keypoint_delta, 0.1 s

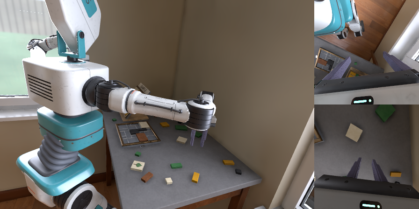R 258 491 777, 0 100 0, 100 0 -6, 42. L -440 276 1013, 0 100 0, -84 0 54, 128. Base. Camera 548, 3 35 94, 100 -9 0

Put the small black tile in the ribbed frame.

R547500463503501504502499496 L500500500 B500500500
